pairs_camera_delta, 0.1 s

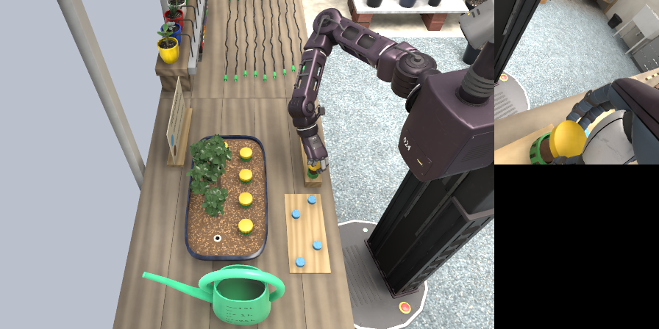R 223 -3 1202, 1 59 80, 50 69 -52, 35, tips 12 14 104, 20 61 105, 5 62 105, -9 36 47, -18 35 43. Base. Camera 1060, -1 -60 -80

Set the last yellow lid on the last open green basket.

position x=+1 y=+10 z=+14 rotation rx=+0.0 ry=+0.0 rz=+0.1 grip=-15 thumb thumb_x=+1 thumb_y=+17 thumb_z=-4 index index_x=-1 index_y=-9 index_z=-2 middle middle_x=+0 middle_y=-9 middle_z=-3 ring ring_x=+0 ring_y=-1 ring_z=+1 little little_x=+0 little_y=+0 little_z=+0 | base forward=+0 left=+0 turn_left=+0.0
